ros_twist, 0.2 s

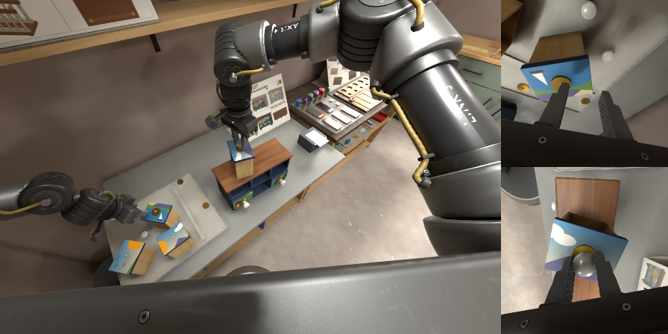R 536 -3 369, 1 0 -100, 71 70 1, 26. L 407 391 179, 34 -4 -94, 53 83 16, 40. Base. Camera 122 -6 795, 59 -5 -81, -8 -100 0

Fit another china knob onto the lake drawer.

right_twist: {linear: {x: 0.001, y: -0.002, z: 0.000}, angular: {x: 0.05, y: 0.02, z: -2.06}}
right_gripper: {position: 0.000}
left_twist: {linear: {x: 0.091, y: 0.106, z: -0.072}, angular: {x: 0.41, y: 0.49, z: -1.49}}
left_gripper: {position: 0.040}
cmd_vel: {linear: {x: 0.000, y: 0.000}, angular: {z: 0.00}}
